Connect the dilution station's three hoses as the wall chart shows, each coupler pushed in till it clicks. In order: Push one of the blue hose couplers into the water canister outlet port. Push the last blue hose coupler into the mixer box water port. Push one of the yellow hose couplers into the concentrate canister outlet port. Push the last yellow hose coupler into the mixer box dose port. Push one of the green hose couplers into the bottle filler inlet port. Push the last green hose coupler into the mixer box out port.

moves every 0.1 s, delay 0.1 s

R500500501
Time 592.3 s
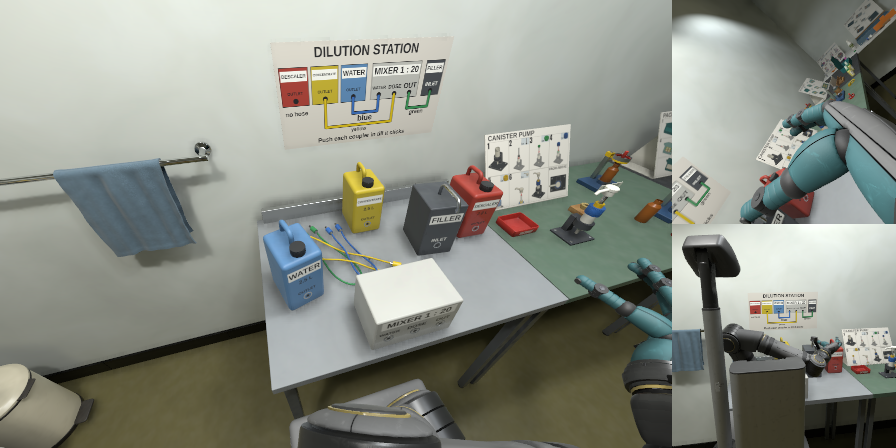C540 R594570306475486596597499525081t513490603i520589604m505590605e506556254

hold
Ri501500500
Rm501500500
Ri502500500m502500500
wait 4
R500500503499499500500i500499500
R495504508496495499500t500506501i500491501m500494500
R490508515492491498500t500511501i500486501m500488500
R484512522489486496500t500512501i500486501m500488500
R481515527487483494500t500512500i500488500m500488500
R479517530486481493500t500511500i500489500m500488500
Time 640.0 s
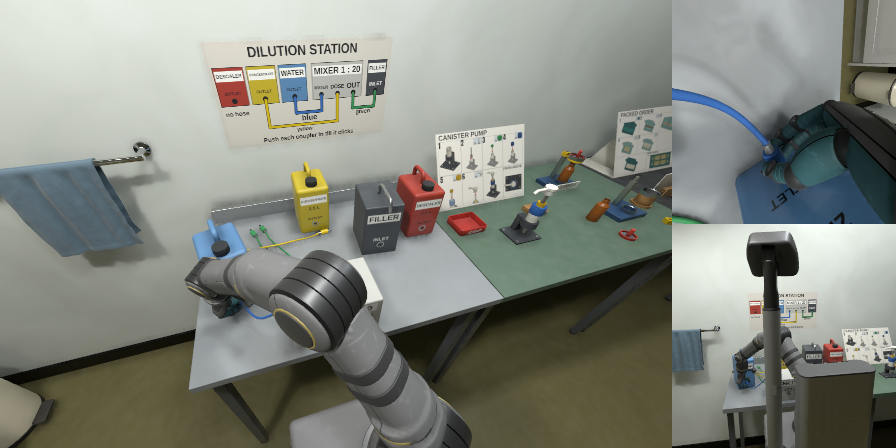C541 R437649345531566569438569463012t514527604i521551605m506552604e495560289

R497502503514500478500
R498503504514500478500e469524486
R498503504513500479500
R499502504510500484500
hold
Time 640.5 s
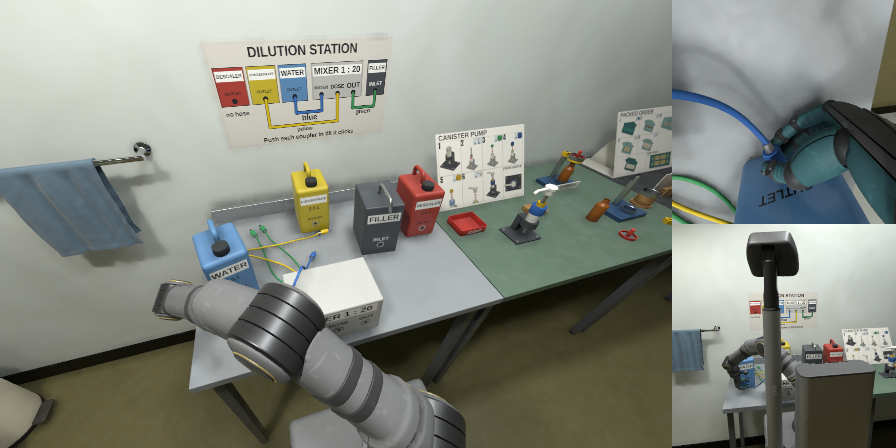C541 R437649345547541578461589477012t515527604i521551605m506552604e484568284

R500500504503500496500t498519493i497489496m499493498
hold
hold
hold
R500498505496500507500
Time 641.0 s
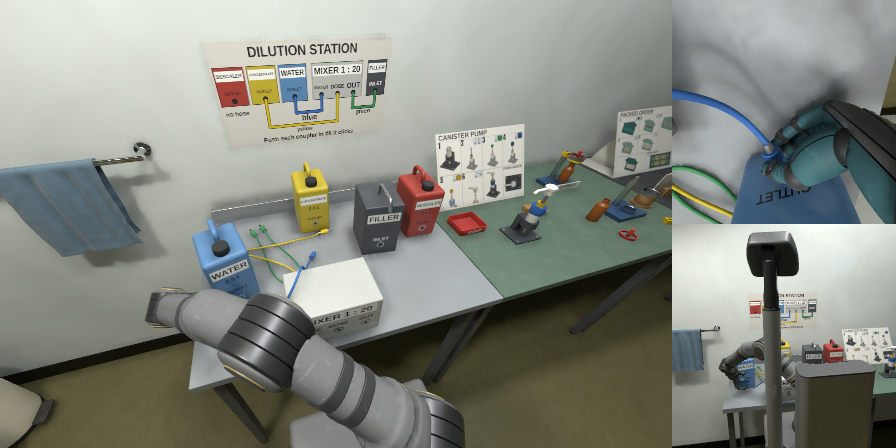C541 R437649345549535580466592480012t514527604i520552605m506552605e481571282

R500497505492501513500
R500497506488501519500
R500497507487501521500
R501497507486501522500
R502497506486501522500
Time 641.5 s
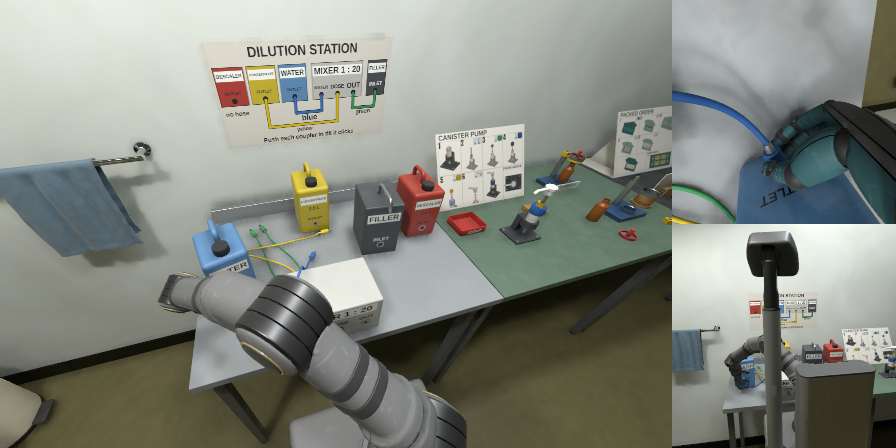C541 R436649346542553574449581471012t514527604i520551605m506552605e486566285

R502497506486500522500
R502497506486500523500
R502497506486500523500
R502497506486500523500
R502498506486500523500
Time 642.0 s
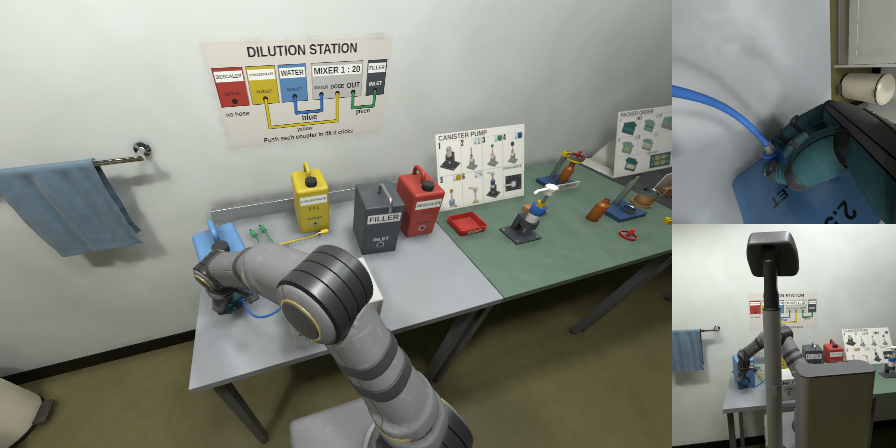C541 R436649346523575562429556458012t513527604i520551605m506553605e497560291

R501498507487500522500
R501498506491501516500
hold
hold
R499499505499500502500
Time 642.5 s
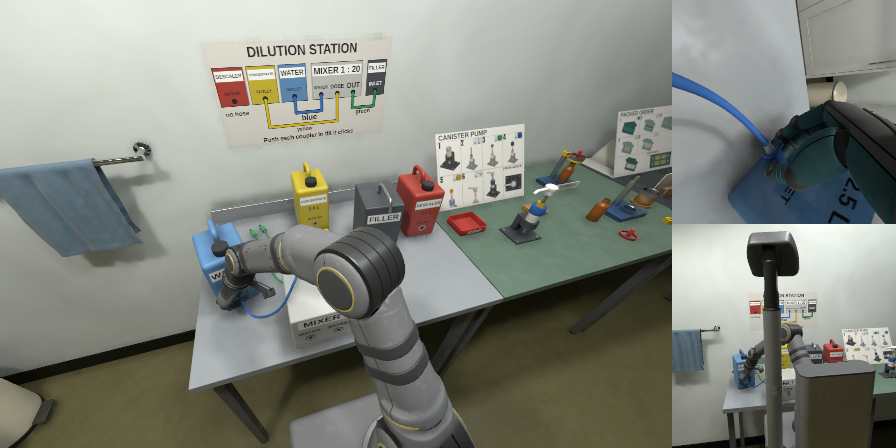C541 R436648346506586551419533452012t513528604i520552605m506553605e507558297

hold
hold
hold
R498500504504500494500
R497501504509500488500
R496501503512500482500t498518493
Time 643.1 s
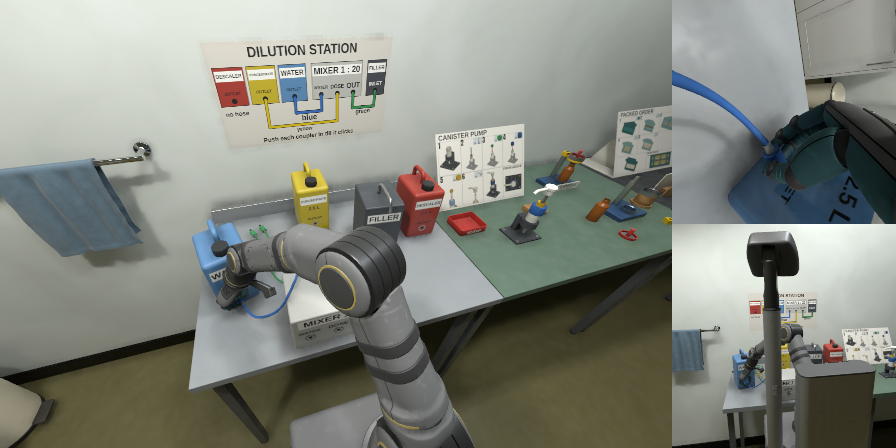C541 R436648346506586551419534452012t513528604i520552605m506553605e507558297

R496502503514500480500
R496502504514500479500
R496502504515501479500
R496502504515501479500
R496502504515500479500
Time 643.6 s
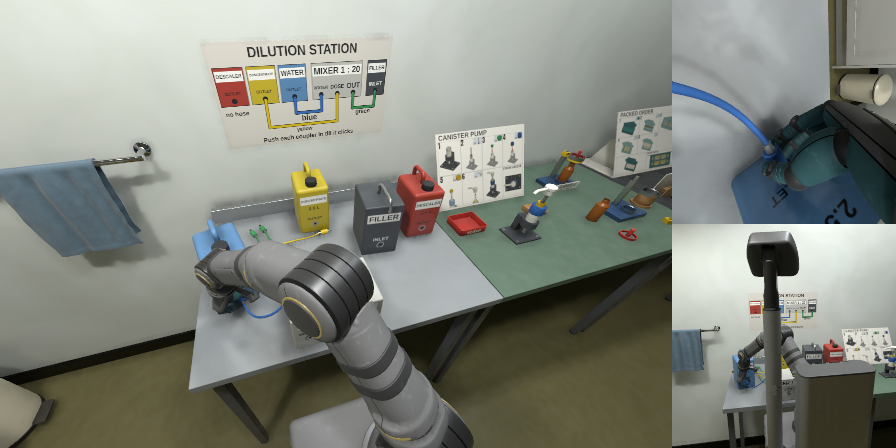C541 R436649347526572564432561459012t514527604i520551605m506552605e496561291

R496502504515500478500
R496503505515500478500
R497503505515500478500
R497503505514500480500t496519492m499494498
R498502504511500485500
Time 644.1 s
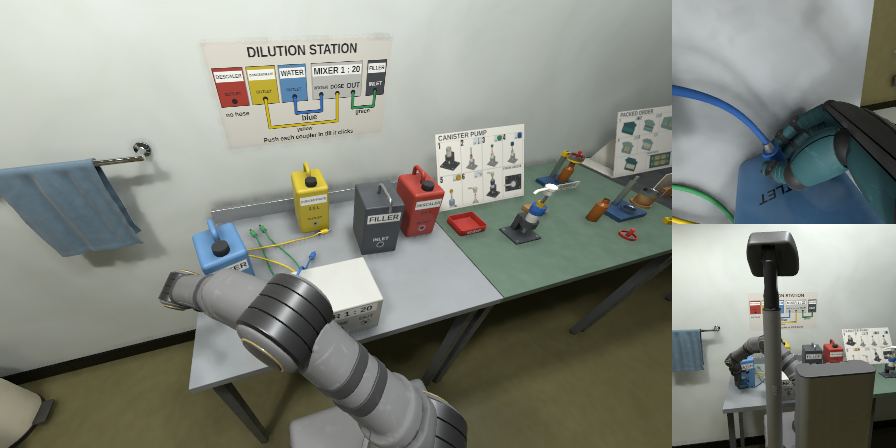C540 R436649347545548575453584474012t515527604i520551605m506552605e485568286

hold
hold
hold
Rt495520492m500494498
hold
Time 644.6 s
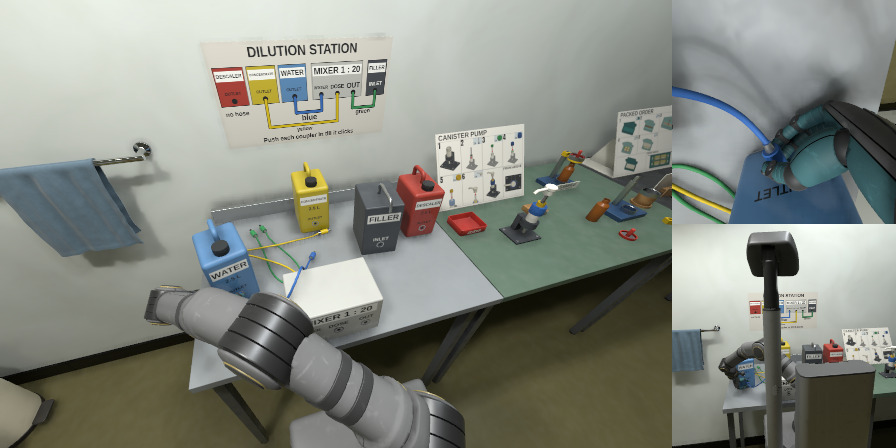C541 R436649347550535579465592482012t515527604i520551605m505552605e480572283

R499500505499499501500
R499499505496499506500
R500498505491499513500
R500498506488500518500
R500497506487500521500
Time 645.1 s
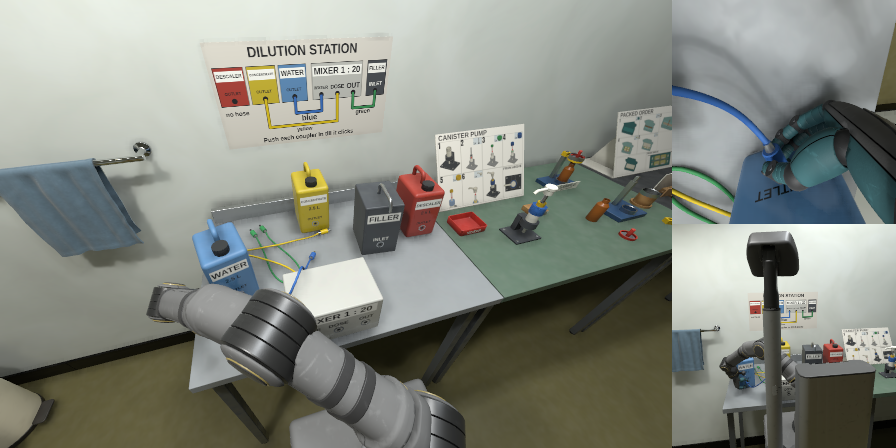C541 R436649347548540578460589479012t514527604i520551605m506552605e482570284

R500497506486500522500
R500497506486499522500
R500497506486499522500
R500498506486500522500
R500498506486500523500
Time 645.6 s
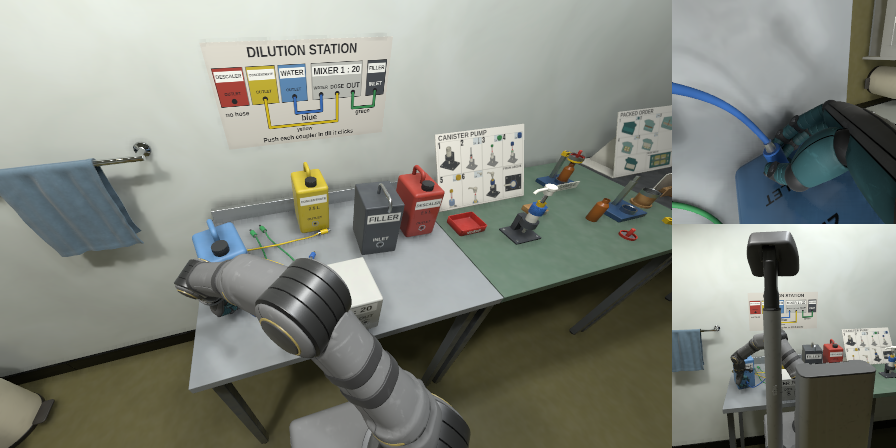C541 R436649347533565569438570464012t512528604i520551605m506553605e492563289

R500498507486500523500
R500498507486500523500
R499498507487500522500
R499498507490500516500
R498498506
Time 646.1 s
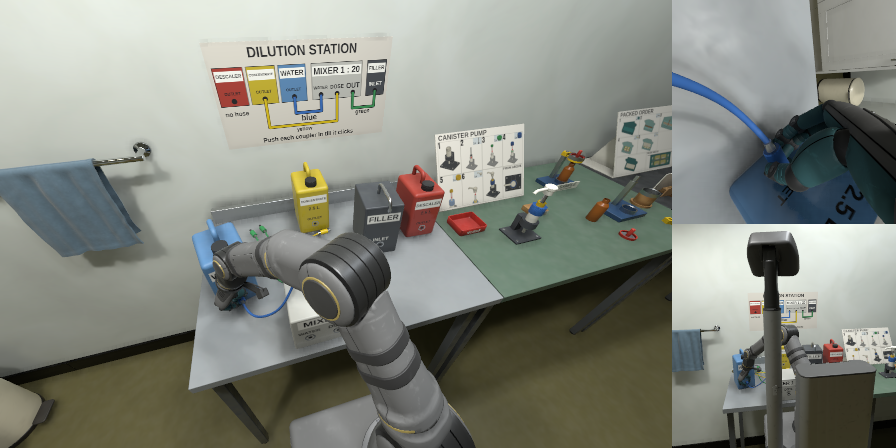C541 R436649347512583554422541454012t511528604i520551605m506553605e504559296

R498499505498500505500
R498499504t499518493m499492497
hold
hold
R497499504504500494500
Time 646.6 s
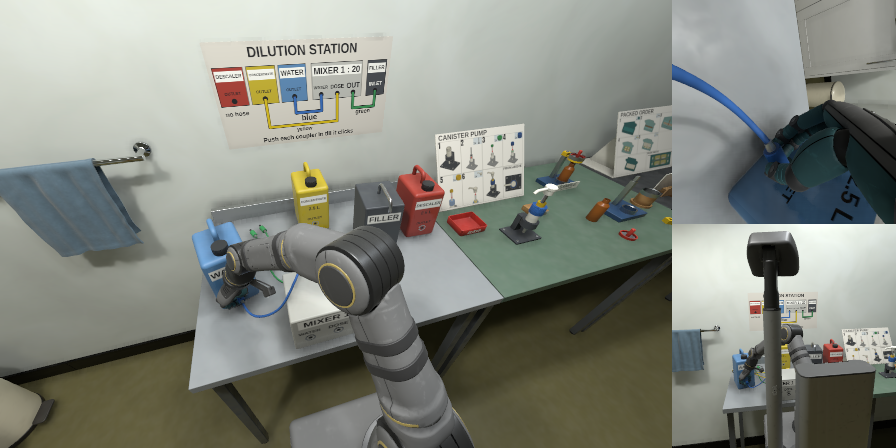C541 R436649348505586550419533452012t511528604i520551605m506553605e507559299

R496500503508500487500
R495500503512500482500
R495501503513500480500
R495501503514500479500e467509479
R496501504515500479500
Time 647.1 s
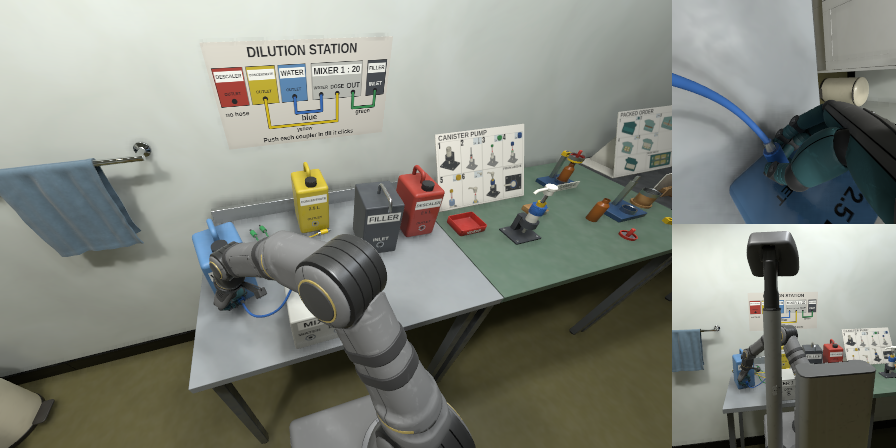C541 R435649348518579558425549455012t512528604i520551605m505553605e500560294

R497501502515500478500
R497501502515500478500
R497502502515500478500
R497502502515500478500
R498502502514500478500t500519493m500493498
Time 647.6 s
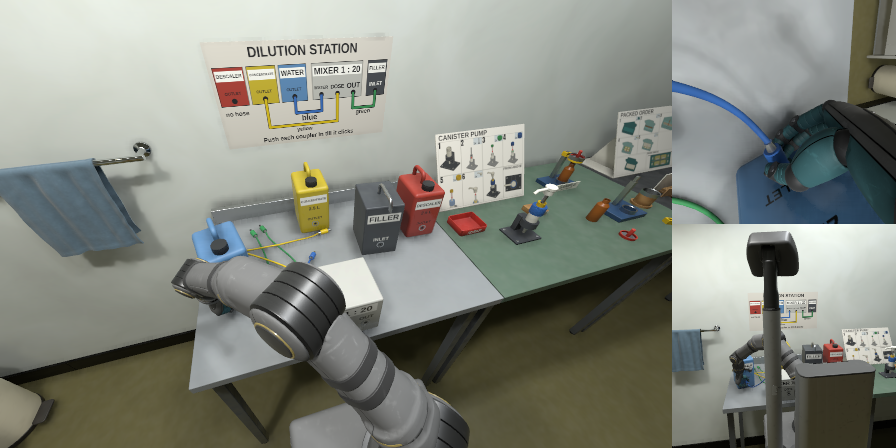C541 R435649348538559571444576467012t512528604i520551605m505553605e488565288

R498502502514500479500
R498501503510500485500
hold
hold
hold
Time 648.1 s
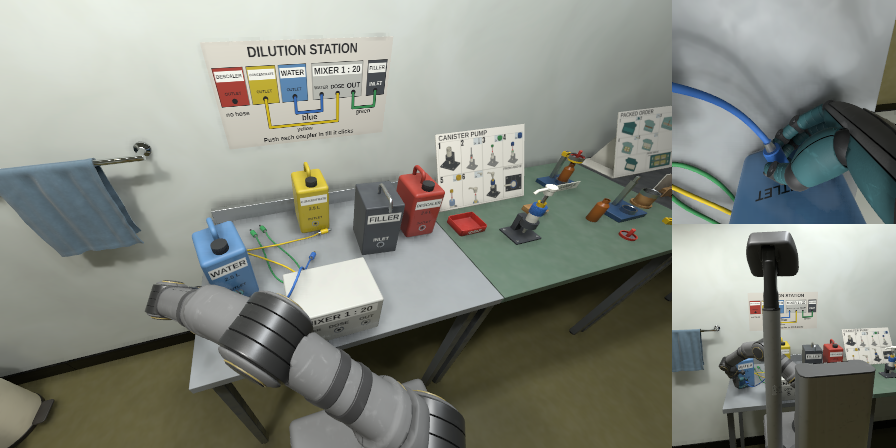C541 R435649348550536579464591481012t512528604i520551605m506553605e480573284

hold
hold
R501499503496500506500
R501498504492500513500
R501498504488500519500
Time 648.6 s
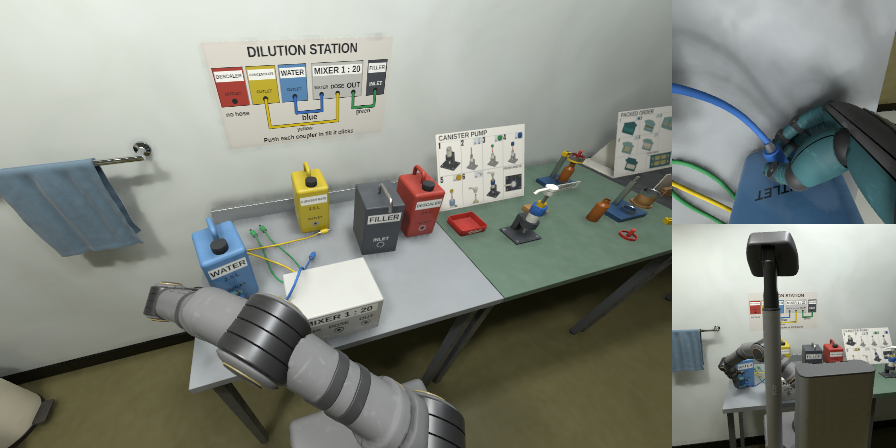C541 R435649348550536579464591481012t512528604i520551605m506553605e480573284

R501498505487500521500
R501497505486500522500
R501497505486500522500
R501497505486500522500
R501498505486499522500
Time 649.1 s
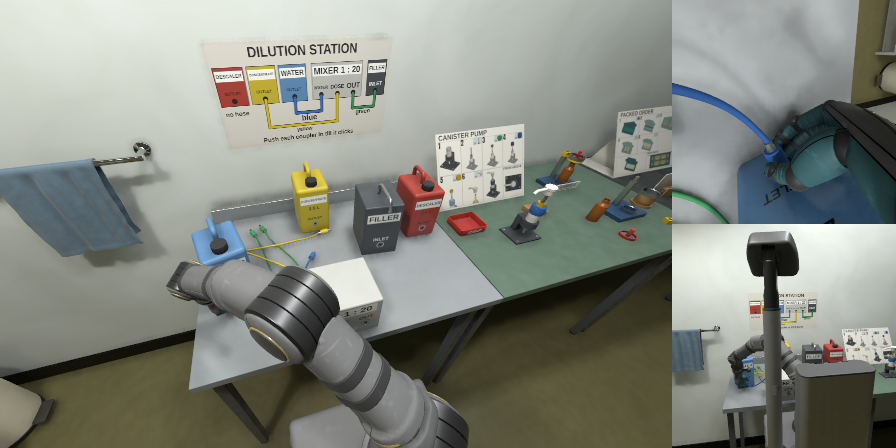C541 R435649349537560571442575467012t512528604i520551605m506553606e489565288

R501498505486499523500
R501498506486500523500t501518493
R501498505486500523500
R501498506487500521500
R501498505490500516500
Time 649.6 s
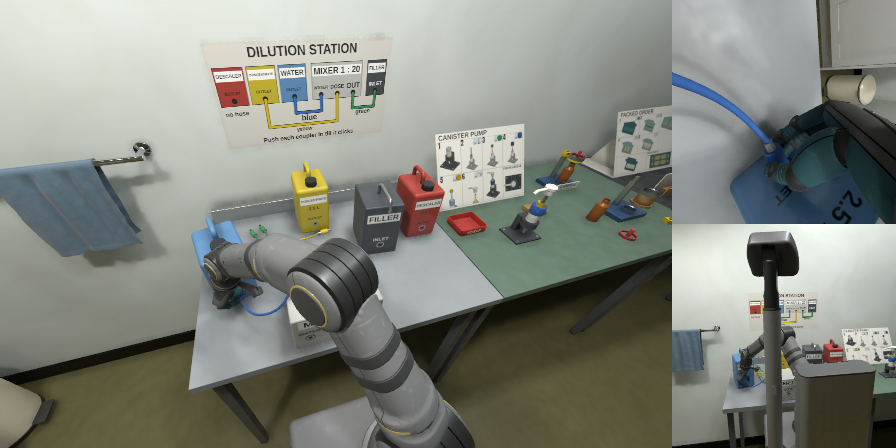C541 R434649349516580558424547455012t512528604i520551605m506553606e500561295

hold
hold
hold
hold
hold
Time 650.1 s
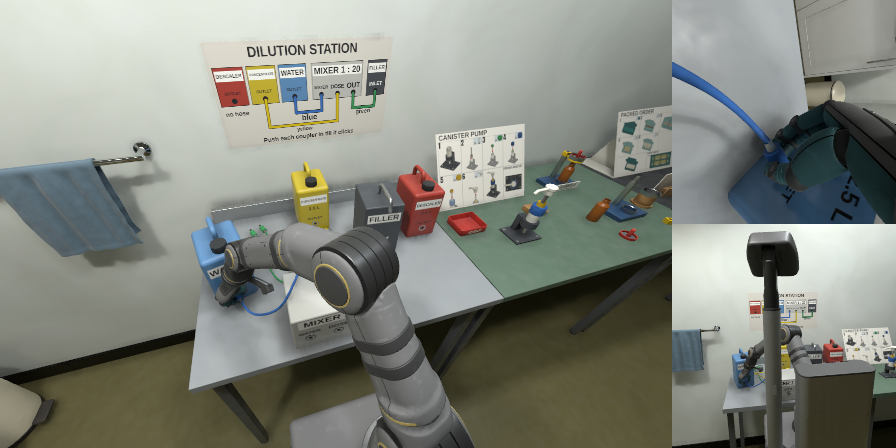C541 R435649349505586550419533452012t512528604i520552605m506553606e506560299

hold
R499500502504500494500
R498501502508500488500t502518493m499491496
R497501502512500482500
R497501502513500480500
R497501502514500479500
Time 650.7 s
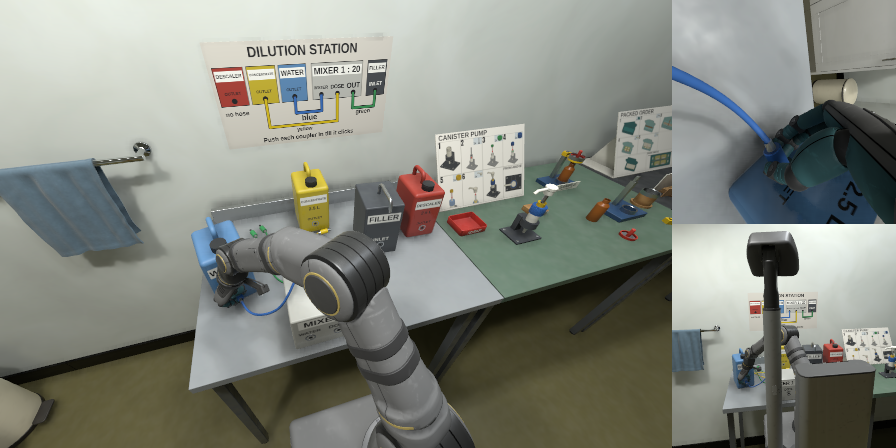C541 R434649349513582556423543454012t513528604i520551605m506553605e502561297

R497501502514500478500m499493498
R497501502515500478500
R497501503515500478500
R498502503515500478500
R498502503515500478500
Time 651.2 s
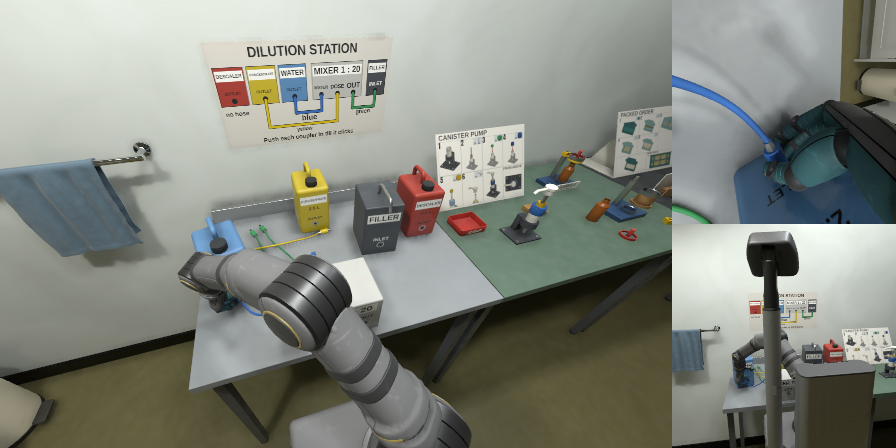C541 R434649349534564569440571464012t513528604i520551605m505553605e490565290

R498502502515500478500
R498502502514500480500
R499501503510501485500
hold
R500500503503500496500
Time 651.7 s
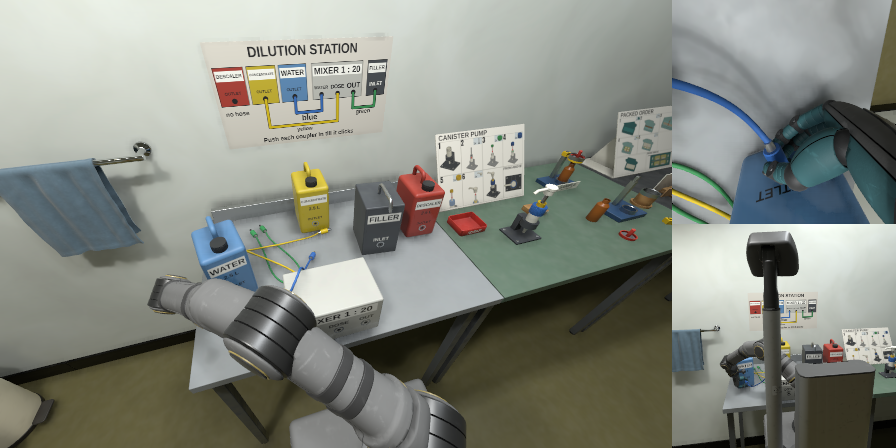C541 R434649350549539578462590479012t513528604i520551605m505553605e480573286

hold
hold
hold
R501500502
R501500501
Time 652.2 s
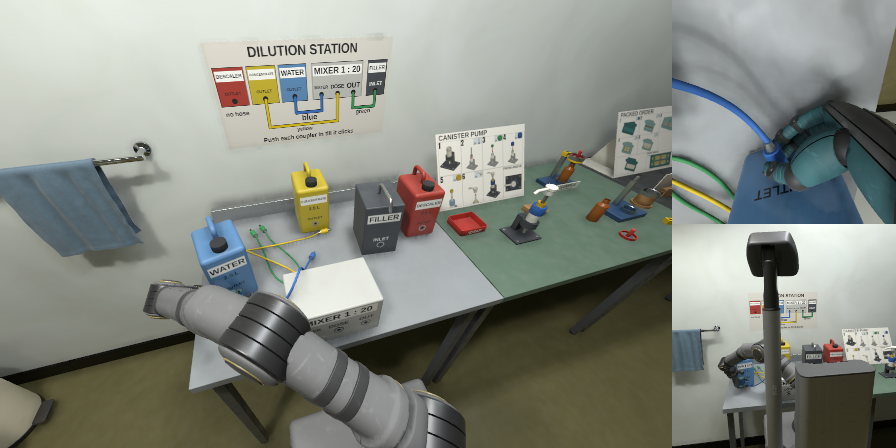C541 R434649350550535579466592481012t513528604i520551605m505553605e479575285

R502500500
R502500499
hold
hold
hold
hold
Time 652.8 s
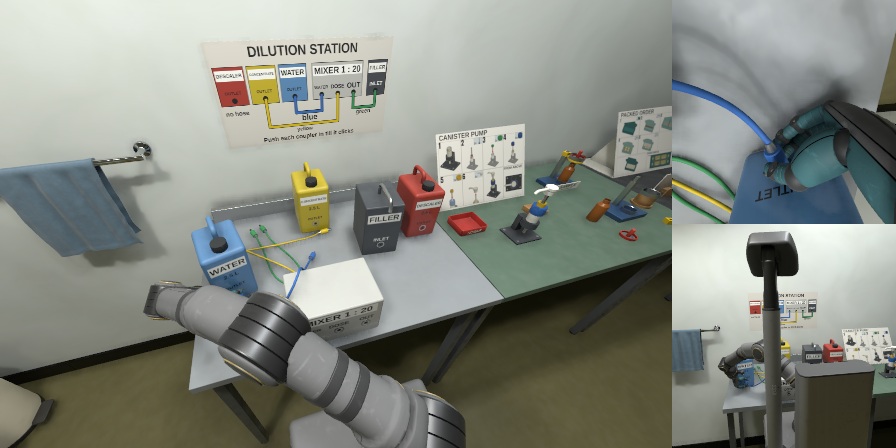C541 R435654353550535579466592481012t512527604i520551605m505553605e480579288

hold
Rt500510497i499494498m500496499
Rt501500500i500500501m500499500
Rt500499500i500501500m500501500
Rt500499500i500502500m500502500
Rt500499500i500502500m500503500
Rt500498500i500503500m500503500
Rt501492500i500508500m500507500
Rt501493500m500505500
hold
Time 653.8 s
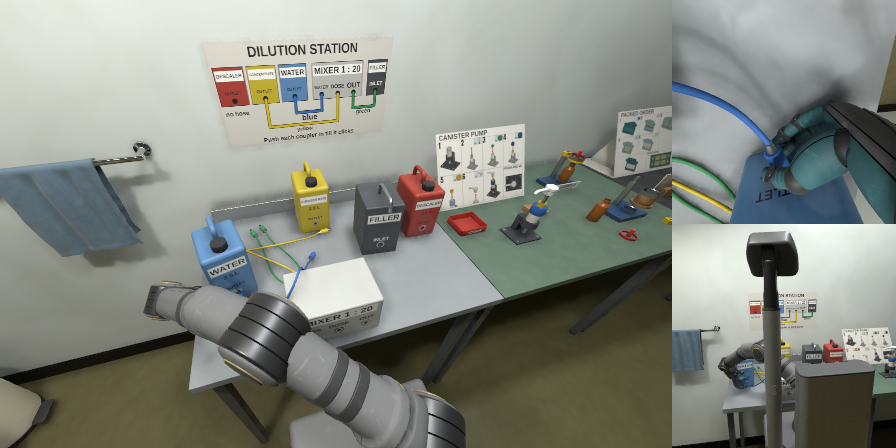C541 R436654352550535579466592481025t512521604i520558606m505559605e480579288

hold
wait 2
R499497494
R494492481
R494479475498502503500
R498461479494506508500
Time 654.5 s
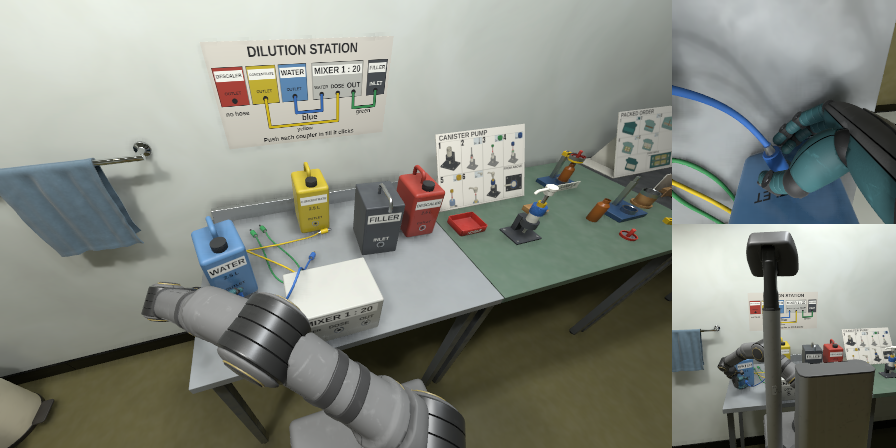C541 R435653351550535579466592481031t513518604i520561606m505561606e480578287

R509448492491510513500e527469497
R522441505489512516500e536464501
R532439514488512517500
R538440520488512518500
R540441524488512518500
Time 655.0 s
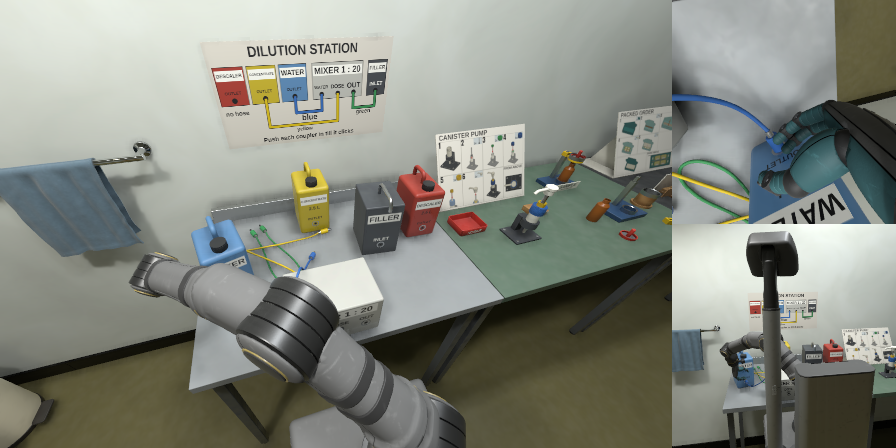C541 R439635347552551569449583477031t513518604i520561606m505561606e491567285

R541442527489513518500
R538445530490513518500
R534450533491512517500
R528458534492510515500
R521467532494509513500
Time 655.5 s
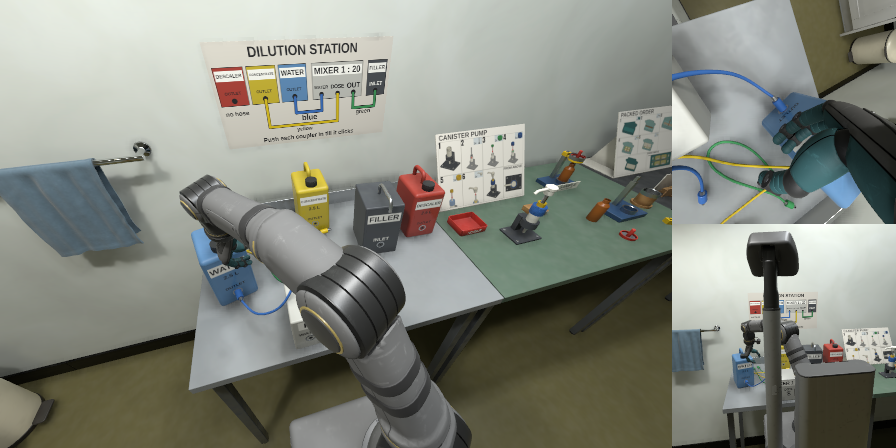C541 R453614357546572551427564476031t513518604i520561606m505561606e506558288

R515477526496506509500
R509487516498504506500
R504494508
hold
R501499501500500500500
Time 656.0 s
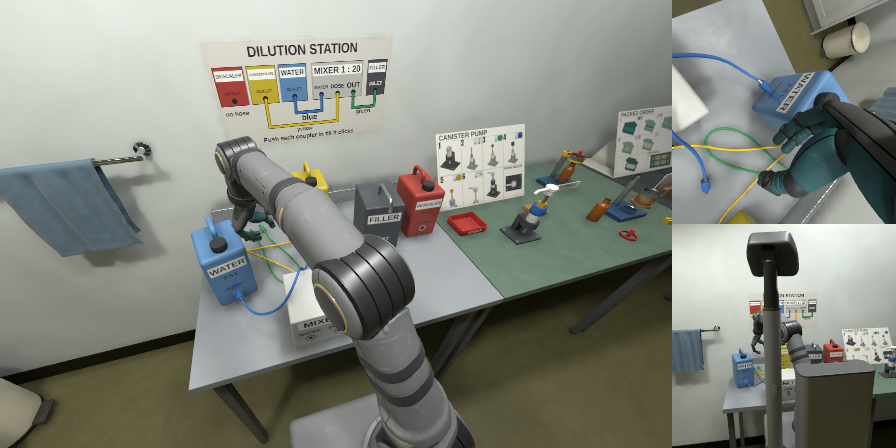C541 R459605365541580543418553479031t513518604i520561606m505561606e508559292

hold
hold
B497497500
B488488500
B477477500
B470470501
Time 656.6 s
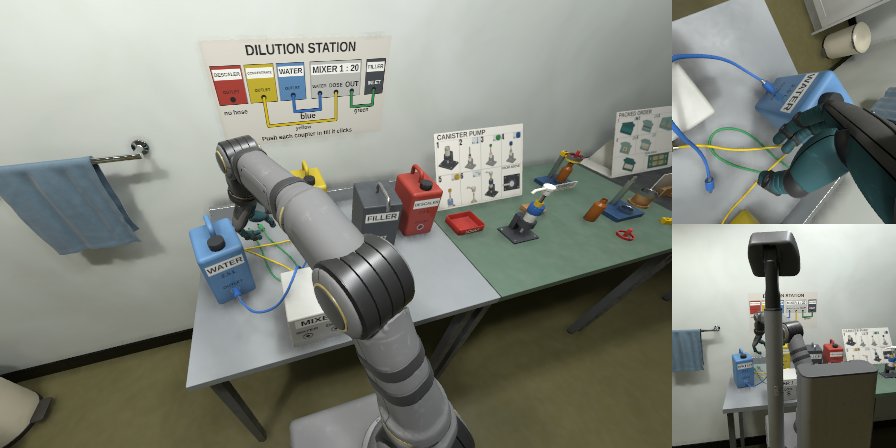C541 R460601361541580543418553479031t513518604i520561606m505561606e509554288

B470470501
B476476500
B487487500
hold
hold
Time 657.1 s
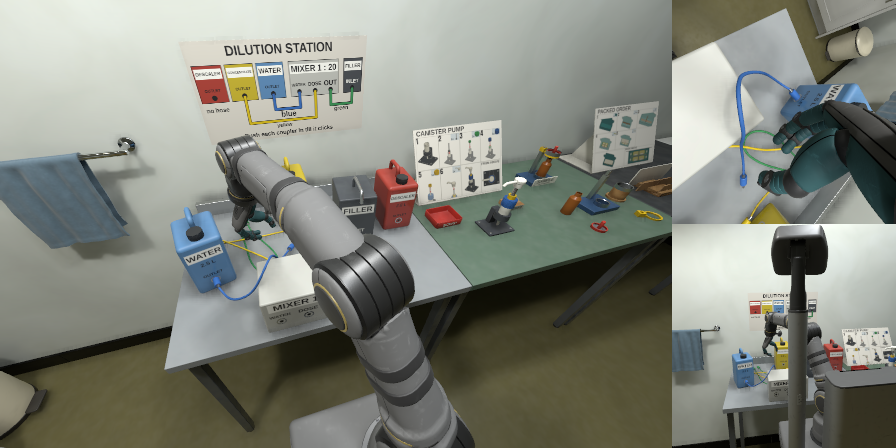C541 R459606359540580544418553478031t513518604i520561606m505561606e509560287

hold
hold
hold
hold
R502509511498502504500
R504518521497505509500
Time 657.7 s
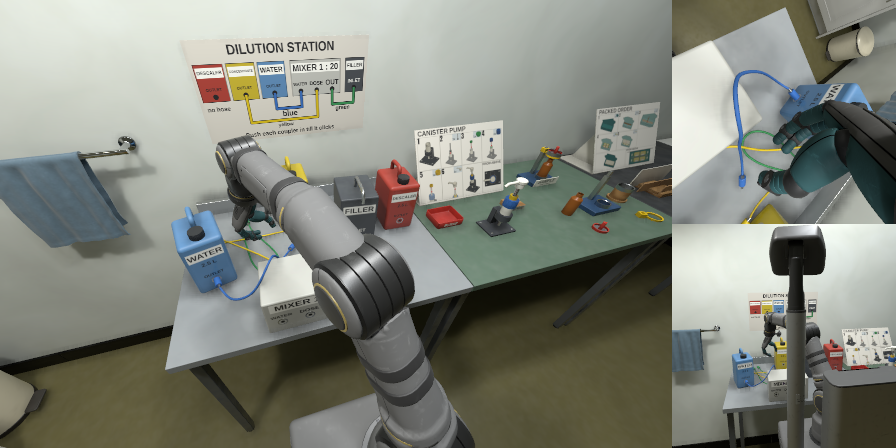C541 R461604369541580543418553479031t513518604i520561606m505561606e510558295

R506530534495508513500
R507537542494510516500
R508541547494510517500
R508543549495511518500
R509544550496511519500
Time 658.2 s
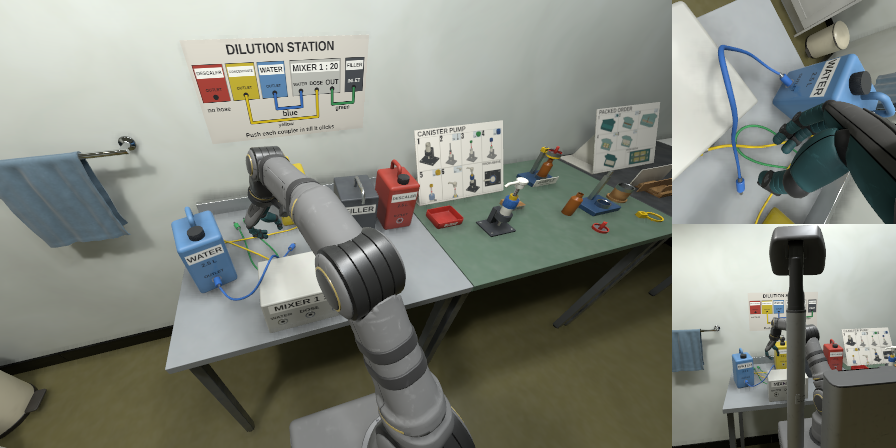C541 R462615380531589534409538485031t513518604i520561606m505561606e510562304

R509545549496512519500
R509545549496512520500
R509545549497511519500
R509542546498511518500
R508539542499510517500
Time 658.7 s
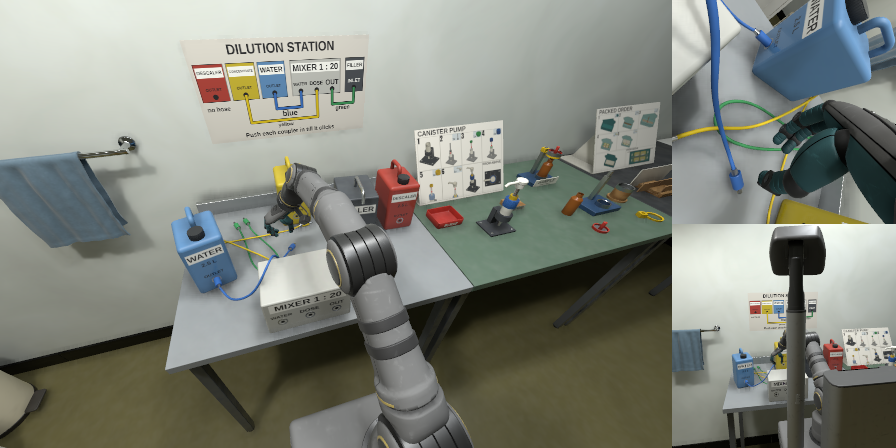C541 R464633399512596525401513498031t513518604i520561606m505561606e513574319

R507532535499508515500
R506526528500507512500
R504517518500504508500
hold
hold
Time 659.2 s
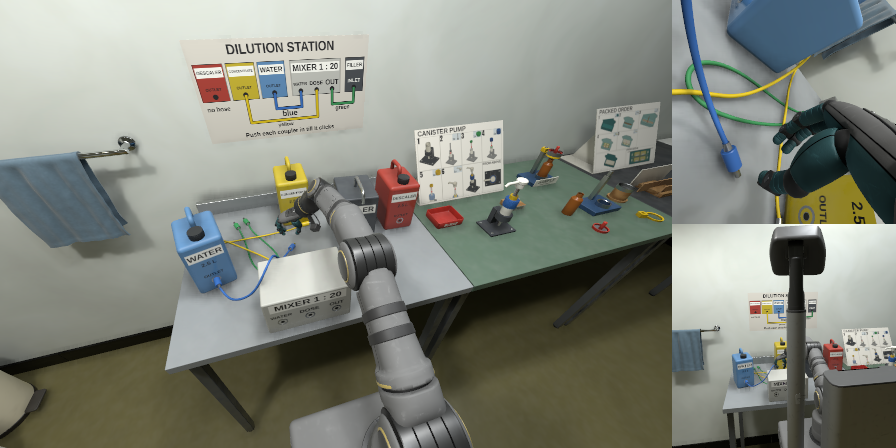C541 R466646412497597523401495509031t513518604i520561606m505561606e517587329

hold
hold
R500509498500503500500
R499519495500505500500
R499526492500506500500
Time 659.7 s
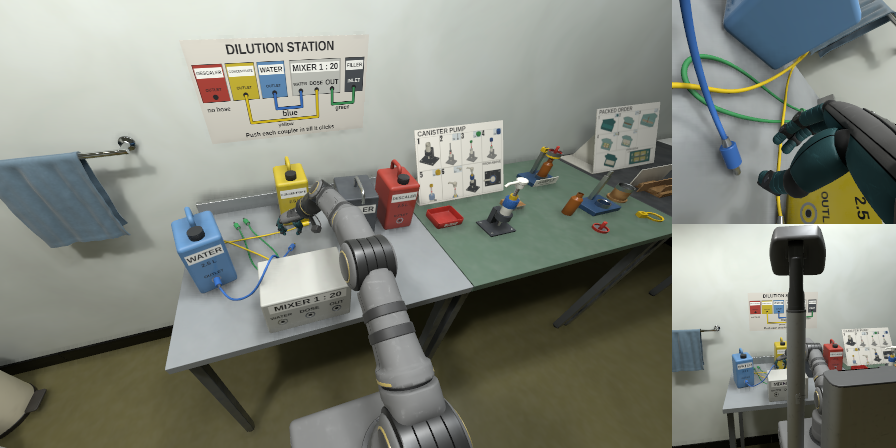C541 R466647413496597523401493510031t513518604i520561606m505561606e517588329

R499528490500506500500
R500526491
R500522493
R500518494
R500514496
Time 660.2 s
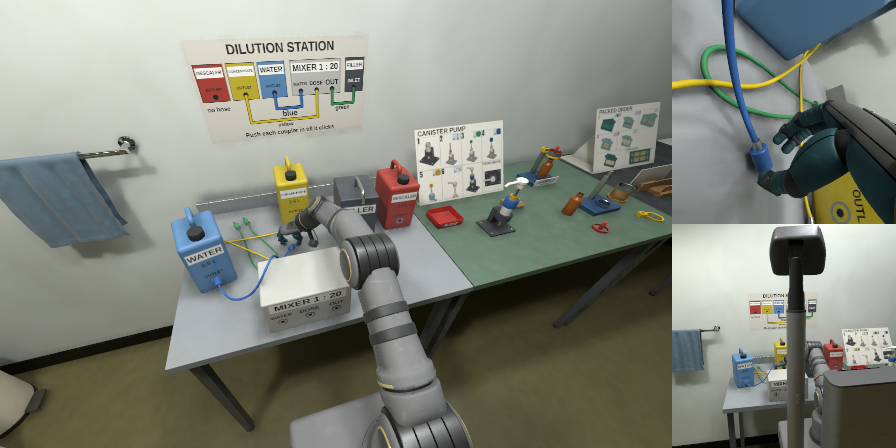C541 R466657410497597523402493517031t513518604i520561606m505561606e517586328

R500509497
hold
hold
hold
hold
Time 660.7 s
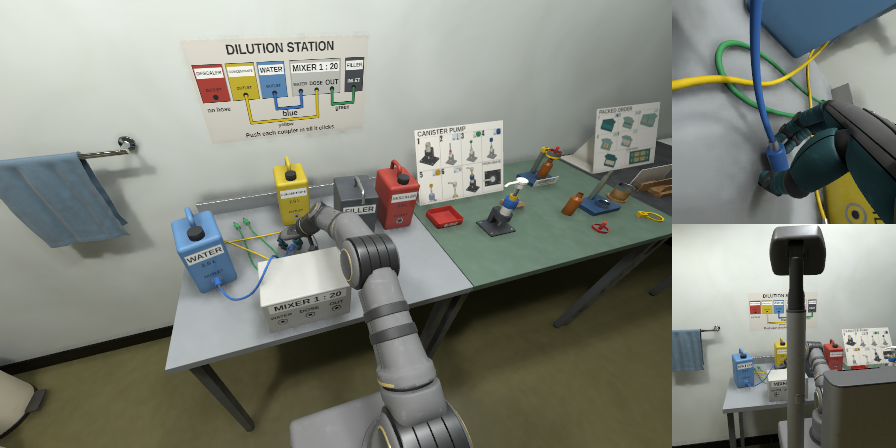C541 R466661409498597523402493517031t512518604i520561606m505561606e518586329

R501500499t501505501i500494500m500495500
R502499497
Rt501505500i500494500m500494500
Rt501507500i500494500m500494500
Ri500494500m500494500
Rt501505500i500493500m500494500
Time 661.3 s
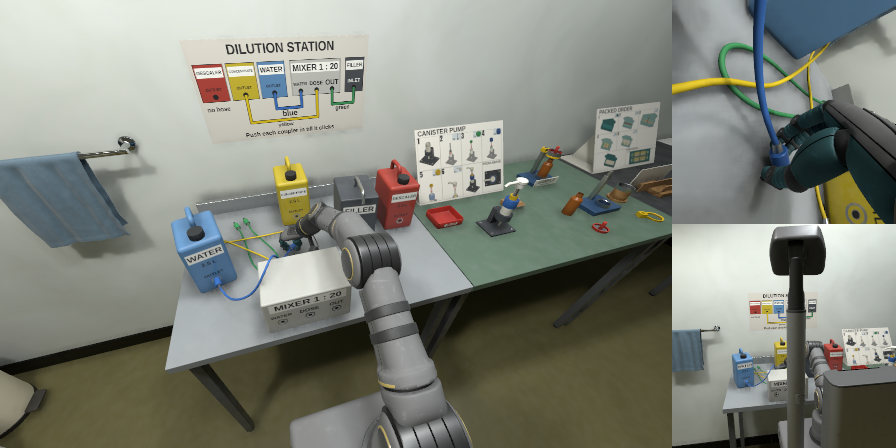C541 R466661408498597523402494517017t512524605i520553606m505553606e518585328

Rt500504500i500493500m500499500
Rt500501499i500493499m500500499
Rt501506498i500497498m500496498
Rt502514496i499495498m500492497
Rt503522493i498493497m500489496
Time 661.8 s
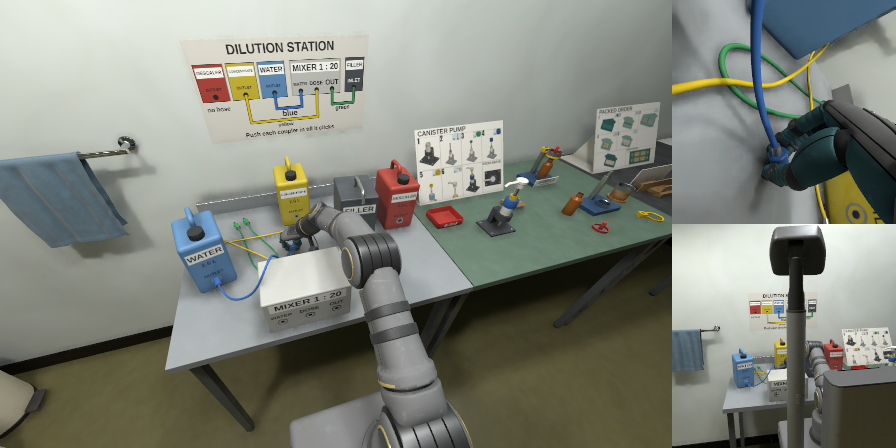C541 R466661408497597523402493517011t512525605i520546605m505551605e518585328

R501497500500501500500t502517495i498494498m500492497
R501484501500502499500i499495498
R501467500499505497500t500504499
R500453490498510493500t499494502i501500501m500502502
R499445477496515489500t499498502i500498501m500499502
